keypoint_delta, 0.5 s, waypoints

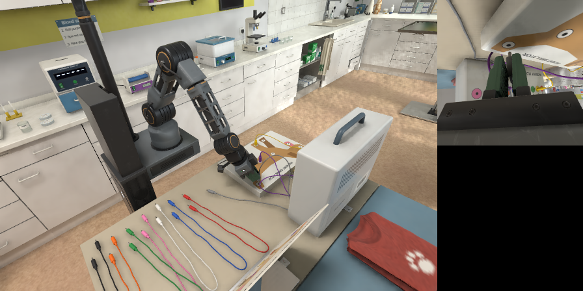R 91 619 640, 53 85 -3, 4 1 100, 10. Base. Camera 699, -5 58 81, 100 8 0

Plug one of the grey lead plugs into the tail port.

R499512499501500510500500491 B500500500
